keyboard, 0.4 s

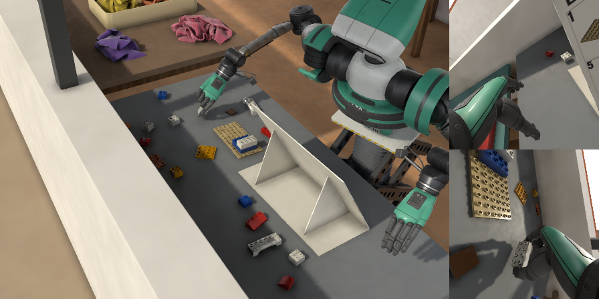R -70 1151 1665, -46 87 17, -35 0 -94, 38, tips 15 11 125, 16 84 125, 7 44 64, -10 41 57, -22 41 52. L 454 1041 943, 0 100 -1, 72 0 70, 96, tips 15 12 123, 21 -106 124, 4 -106 125, -13 -107 122, -28 -104 102. Base. Camera 1189, 0 63 78, 100 0 0

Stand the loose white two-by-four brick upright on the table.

R> a1 r13 w2 k9 l23 x15 middle 0 1 -1 ring 0 2 -2
